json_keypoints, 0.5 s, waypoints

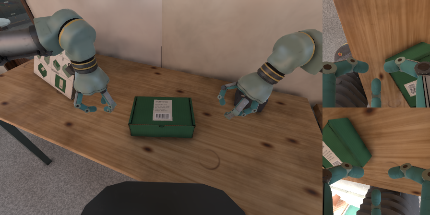R 471 -208 149, -1 42 -91, -86 -46 -21, 47, tips 0 -32 133, 27 16 132, -27 15 133. L 463 212 160, 0 0 -100, 100 0 0, 30, tips 0 23 133, 20 -12 133, -20 -11 132. Base. Head 2 45. Camera 107 2 522, 71 2 -70, 3 -100 0
{"right": {"points": [471.4, -258.4, 257.4, 499.5, -192.5, 155.5, 441.7, -223.1, 141.7], "thumb": [0.0, -31.7, 133.0], "index": [26.9, 15.8, 132.3], "middle": [-27.2, 15.5, 132.9]}, "left": {"points": [462.9, 211.7, 280.0, 488.1, 211.7, 160.0, 437.9, 211.7, 160.0], "thumb": [0.0, 23.3, 133.1], "index": [19.9, -12.0, 132.6], "middle": [-19.8, -11.4, 132.4]}, "base": [0.0, 0.0, 0.000], "head": [0.033, 0.778]}

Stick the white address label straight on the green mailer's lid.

{"done": true}
